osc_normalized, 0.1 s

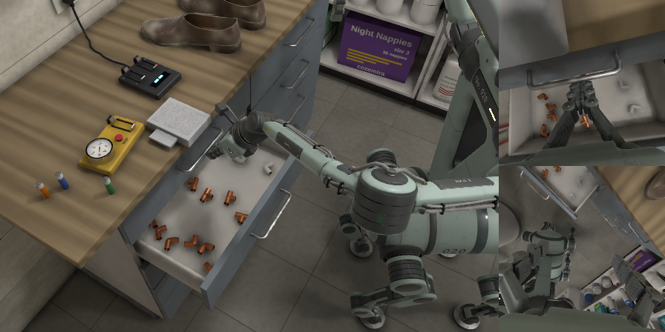R 425 -227 1058, 0 0 -100, 0 -100 0, 116. L 708 -39 752, 53 -31 -79, -50 -86 0, 0. Camera 601 659 1631, 1 -60 -80, -100 -1 -1

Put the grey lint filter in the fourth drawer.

[0.000, 0.000, 0.000, 0.000, 0.000, 0.000, -1.00, -0.040, 0.038, 0.075, 0.023, 0.034, 0.000, 0.31]
